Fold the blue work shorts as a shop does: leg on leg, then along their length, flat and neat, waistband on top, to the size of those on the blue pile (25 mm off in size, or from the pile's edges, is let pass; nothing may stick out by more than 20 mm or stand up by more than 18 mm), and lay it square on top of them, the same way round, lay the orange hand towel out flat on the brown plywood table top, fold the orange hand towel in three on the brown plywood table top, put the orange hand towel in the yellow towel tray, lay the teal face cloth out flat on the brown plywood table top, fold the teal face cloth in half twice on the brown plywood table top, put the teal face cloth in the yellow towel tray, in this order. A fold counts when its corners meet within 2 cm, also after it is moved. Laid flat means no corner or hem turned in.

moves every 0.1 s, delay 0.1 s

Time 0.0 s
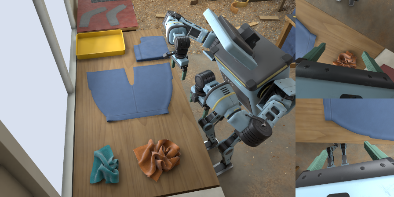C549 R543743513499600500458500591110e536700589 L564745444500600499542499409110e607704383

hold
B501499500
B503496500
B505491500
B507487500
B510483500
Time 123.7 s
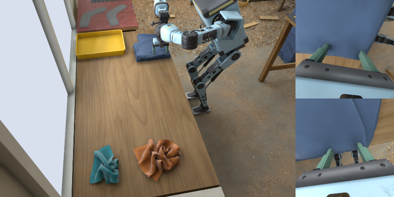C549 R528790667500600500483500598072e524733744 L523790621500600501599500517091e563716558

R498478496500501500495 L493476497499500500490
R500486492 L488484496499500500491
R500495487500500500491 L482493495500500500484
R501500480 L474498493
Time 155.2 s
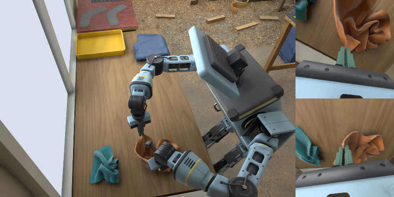C549 R488770425506598480593502537004e508723507 L510771376489598518589502546004e579714323

R504471514499501502500 L500472503498509502500
R503471514499502502500 L500471504499505502500
R504471514499502502500 L500471506500503502500
R504471513500502503500 L500470507499502502500
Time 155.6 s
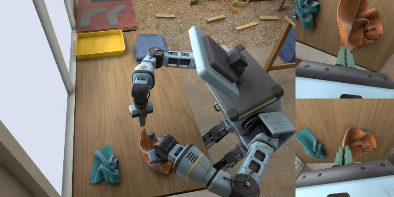C549 R490757431503598479593505535004e509716515 L509758378488598518594506535004e579709324

R504470514500503503500e503481515 L501470508499502503500
R504470515499503502500 L502470509499503503500
R503470515499503502500 L502471510499503502500e499483506
R503470515499502502500 L501470511499502502500
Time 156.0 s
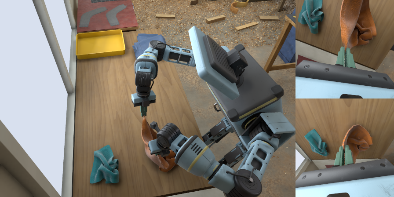C549 R492744437498597477595509531004e510709522 L510745381484597517595510531004e579703326

R503470515499502502500 L502470511500502502500
R504472515500502502500 L503472511500503502500
R503476512500502502500 L502476509499502502500
R502483509 L501483507499501501500
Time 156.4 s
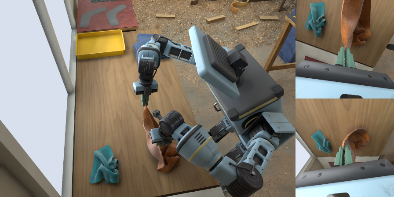C549 R494731444494597477595512528004e512703527 L511732386482597517595513528004e578697329

R501491504500501501500 L500491504500501501500
hold
hold
hold
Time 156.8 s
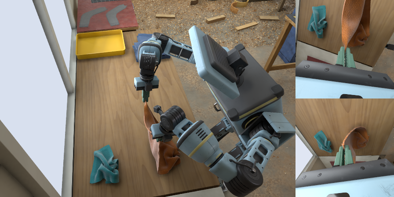C549 R494728445493597477595513527004e513701529 L511729388481597516595514527004e578695330

hold
hold
hold
hold
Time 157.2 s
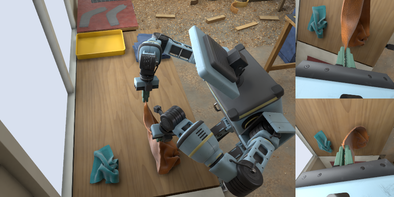C549 R494728445493597477595513527004e513701529 L511729388481597516595514527004e578695330

hold
hold
hold
hold
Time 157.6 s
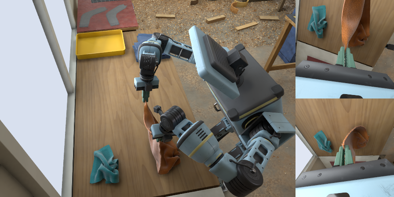C549 R494728445493597477595513527004e513701529 L511729388481597516595514527004e578695330

hold
hold
hold
hold
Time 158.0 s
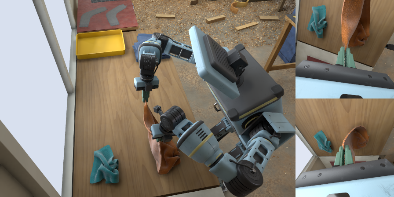C549 R494728445493597477595513527004e513701529 L511729388481597516595514527004e578695330

hold
hold
hold
R500492501499500502500 L501492501499500501500
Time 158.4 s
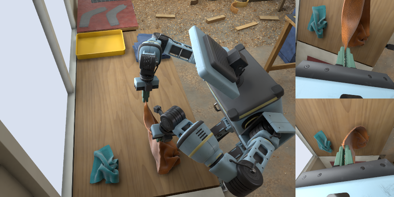C549 R494728445493597477595513527004e513701529 L511729388481597516595514527004e578695330

R500483502499500503500 L501483501499500503500
R501472504498500505500 L502472501499501505500
R501465504498500506500 L502465500498500506500e507482504
R501462505498501506500 L502462501498500506500e507480506
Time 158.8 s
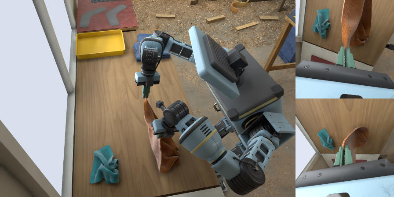C549 R494719446488596475594519527004e514698530 L511720388476596515594519527004e579692331

R501462504498501507500 L502462501498500506500
R501462504498500507500 L502462501498500507500
R501462504498500507500 L502461502498500507500
R501462504498500507500e510480500 L503462502498500506500
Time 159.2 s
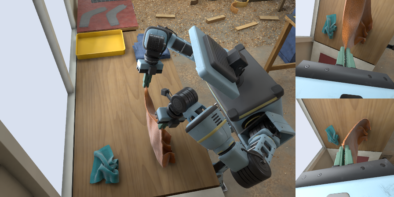C549 R495702448479594472592529526004e517690530 L512703388467594512592529526004e581684333

R501462505498500507500e511478499 L502462502498500507500
R502462505498500507500 L502462502498500508500
R501461504498500508500 L502461502498500508500
R501461504498500509500 L502462501497500508500
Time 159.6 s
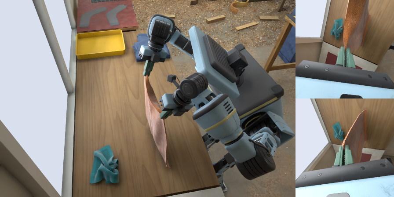C549 R496686450469590469589539525004e522682530 L513686389458590510589539525004e584677337

R501462504498500509500 L502462502497500509500e502488510
R501461504497500509500 L503461502497500509500e501489510
R501461504497500509500 L502462502498500509500e504487511
R502461504497500509500 L502461503498500509500
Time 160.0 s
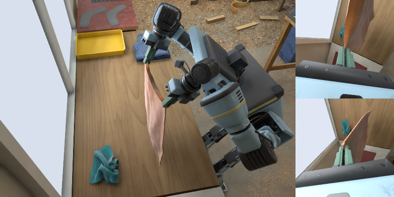C549 R496669452458584466583551523004e526674528 L514670390447584506583551523004e585671341

R502463504498500509500 L503463503498500509500
R502469504498500507500 L503469502498500507500
R501478503498500505500 L501478501498500505500
R499489501499500503500 L500489501
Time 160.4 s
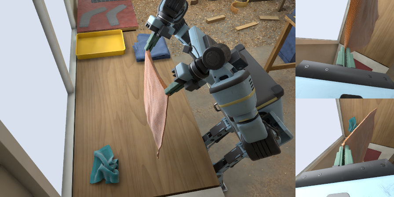C549 R498654454449578463577560522004e531668526 L516655391438578504577560522004e587665347

hold
hold
hold
hold
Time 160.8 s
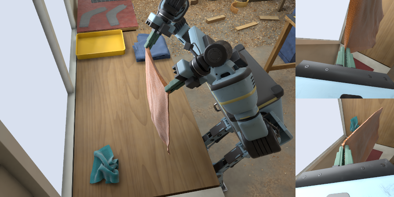C549 R497652454448577463576562522004e532667526 L515653391437577503576561521004e587664348

hold
R500500500
hold
hold
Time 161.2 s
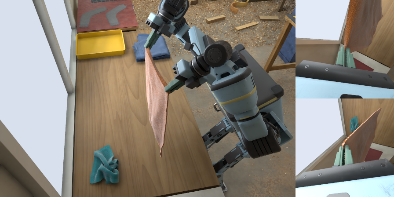C549 R497652454448577463576562521004e532667526 L515653391437577503576561521004e587664348

hold
hold
hold
hold
